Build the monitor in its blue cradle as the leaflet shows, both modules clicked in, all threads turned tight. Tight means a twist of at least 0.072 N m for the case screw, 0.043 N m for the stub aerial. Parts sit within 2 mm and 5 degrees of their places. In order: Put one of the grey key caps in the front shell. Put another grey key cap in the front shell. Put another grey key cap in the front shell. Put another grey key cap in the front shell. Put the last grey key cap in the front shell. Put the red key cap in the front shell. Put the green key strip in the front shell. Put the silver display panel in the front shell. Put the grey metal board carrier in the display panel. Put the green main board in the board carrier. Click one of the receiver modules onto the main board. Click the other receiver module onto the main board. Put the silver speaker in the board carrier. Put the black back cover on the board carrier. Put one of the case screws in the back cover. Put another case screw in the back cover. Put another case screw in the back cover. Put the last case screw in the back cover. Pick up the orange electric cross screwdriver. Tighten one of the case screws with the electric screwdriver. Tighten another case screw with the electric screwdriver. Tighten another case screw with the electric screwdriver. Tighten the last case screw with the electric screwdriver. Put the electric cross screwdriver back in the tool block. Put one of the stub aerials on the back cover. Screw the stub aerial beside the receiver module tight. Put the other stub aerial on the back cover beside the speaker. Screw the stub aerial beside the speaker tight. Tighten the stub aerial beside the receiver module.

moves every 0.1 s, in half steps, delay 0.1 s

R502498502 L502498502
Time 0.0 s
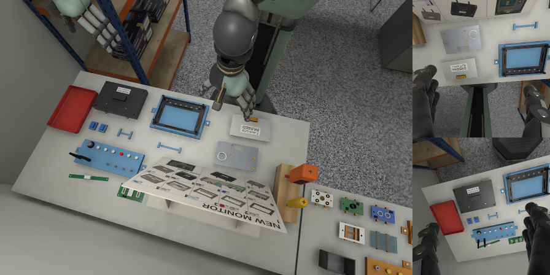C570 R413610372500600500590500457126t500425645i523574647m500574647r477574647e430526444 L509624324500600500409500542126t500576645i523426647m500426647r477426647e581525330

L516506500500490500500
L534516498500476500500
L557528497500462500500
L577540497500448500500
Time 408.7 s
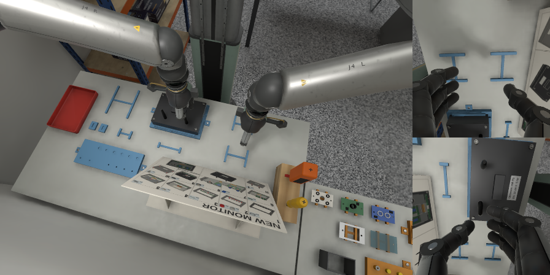C570 R475658335500600500513500599018t500481645i523517646m500516647r477516646e412548327 L531664317500600500463500407069t500544645i523457647m500457647r477457647e590552302

hold
hold
hold
R498520502
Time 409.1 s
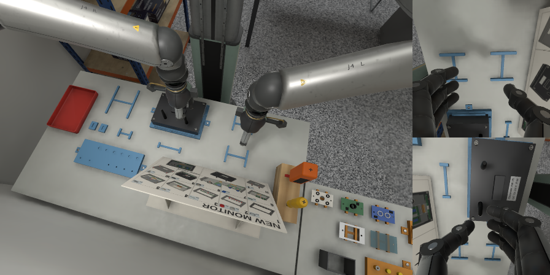C570 R474658335500600500513500599018t500481645i523517647m500516647r477516646e412548327 L531664317500600500463500407069t500544645i523457647m500457647r477457647e591552302

R498542502
R498554502
R498558502e507536503
R498556502e509536504
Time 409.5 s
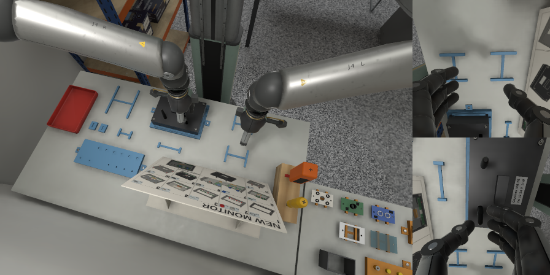C570 R474669335499600501513499599018t500481645i523517647m500516647r477516646e414556328 L530664317500600500463500407069t500544645i523457647m500457647r477457647e591552302

R498548502e505532505
R498528502
R498508502
hold
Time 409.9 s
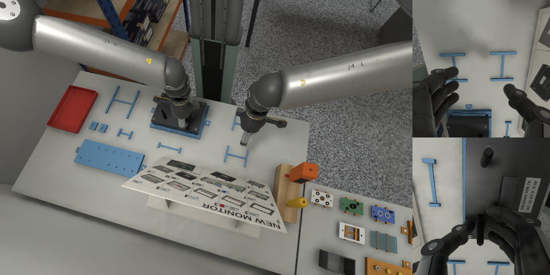C570 R474676335499600501513500599018t500481645i523517647m500516647r477516646e415561328 L531664317500600500463500407069t500544645i523457647m500457647r477457647e590552302

hold
Rt500503500i500499500m500498500r500499500
Rt500506500i500495500m500495500r500496500
hold
Rt500506500i500495500m500495500r500495500
Rt500501499i500495500m500495500r500495500
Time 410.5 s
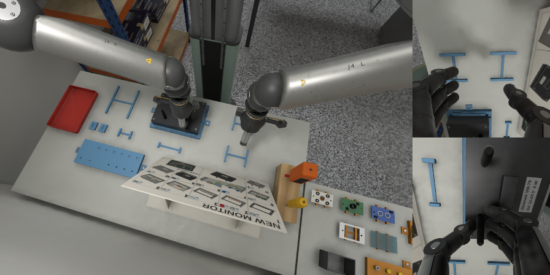C570 R474676335499600500513500599010t500485646i523513647m500513647r477513646e415561328 L531664317500600500463500407069t500544645i523457647m500457647r477457647e590552302

Rt500500499i500495500m500499500r500495500
Ri500495500m500500499r500495500
Ri500495500r500495500
Rt500504498i500499499m500497499r500499499
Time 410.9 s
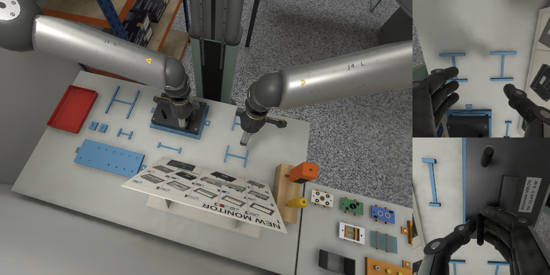C570 R474676335499600500513500599010t500484645i523508647m500512647r477508647e415561328 L531664317500600500463500407069t500544645i523457647m500457647r477457647e590552302

Rt500510496i500497498m500494498r500498498
Rt500515494i500495497m500491497r500496497
Rt500516493i500495497m500490496r500495497
R499498504500496498500i500496498
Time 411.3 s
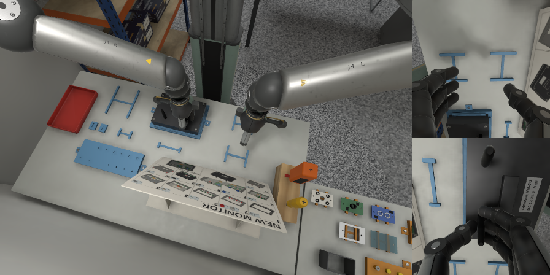C570 R474676334499600500513500599007t500487644i523503644m500512647r477504644e415561328 L530664317500600500463500407069t500544645i523457647m500457647r477457647e590552302

R499498504500472498500t500513494m500489496
R499498506500448500500i500499500r500499500
R499498506500456500500
R499498506500476500500
